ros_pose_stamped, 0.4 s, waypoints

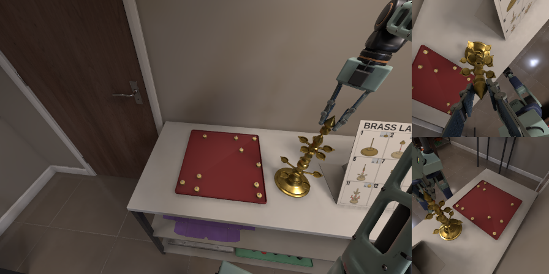R 556 -42 368, -17 8 -98, -41 -91 0, 30. Camera -3 166 727, 66 27 -70, 38 -93 0
pose: {position: {x: 0.5562, y: -0.0418, z: 0.3677}, orientation: {x: -0.973, y: 0.211, z: 0.091, w: 0.020}}
gripper: {position: 0.0298}

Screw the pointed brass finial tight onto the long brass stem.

pose: {position: {x: 0.5559, y: -0.0408, z: 0.3560}, orientation: {x: -0.973, y: 0.211, z: 0.090, w: 0.020}}
gripper: {position: 0.0000}
